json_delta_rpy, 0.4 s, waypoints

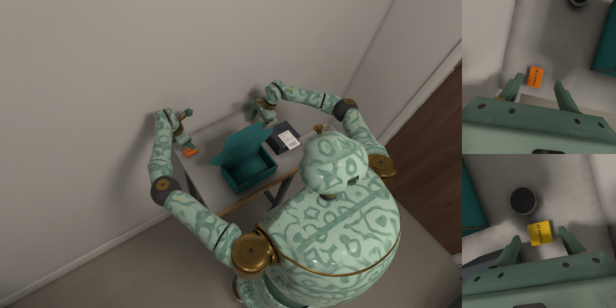R 613 -170 49, 4 34 -94, 99 -11 0, 76. L 657 162 100, 2 -35 -94, -100 -4 0, 64. Base. Camera 2 383 1076, 44 -30 -85, -53 -85 3

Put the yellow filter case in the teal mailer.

{"right": {"position": {"x": -0.5, "y": 0.3, "z": -31.1}, "rotation": {"roll": 0.0, "pitch": 0.1, "yaw": 0.0}}, "left": {"position": {"x": -0.1, "y": 0.0, "z": 0.2}}, "base": {"forward": 0.0, "left": 0.2, "turn_left": 0.0}}
